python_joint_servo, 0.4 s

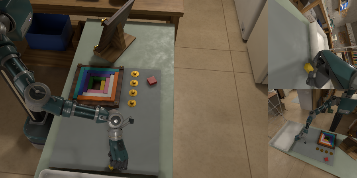R joints 64 43 -80 47 32 -72 56, 613 -524 34, -36 -35 -86, 69 -73 1, 17, tips 17 24 106, 17 70 108, 6 43 74, -10 41 66, -22 39 59. Torso joints 732. Base. Camera 750 -902 1144, -7 59 -81, 99 12 -1
arm.servo_j([1.113, 0.751, -1.396, 0.813, 0.560, -1.265, 0.979])
arm.gripper.move(0.017)
arm.move_thumb(0.017, 0.024, 0.106)
arm.move_index(0.017, 0.070, 0.108)
arm.move_middle(0.006, 0.043, 0.074)
arm.move_ring(-0.010, 0.041, 0.066)
arm.move_little(-0.022, 0.039, 0.059)
torso.move(0.732)
base.move(0.000, 0.000, 0.000)

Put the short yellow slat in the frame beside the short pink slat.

arm.servo_j([1.106, 0.750, -1.399, 0.814, 0.553, -1.258, 0.988])
arm.gripper.move(0.016)
arm.move_thumb(0.017, 0.027, 0.106)
arm.move_index(0.017, 0.067, 0.108)
arm.move_ring(-0.010, 0.041, 0.065)
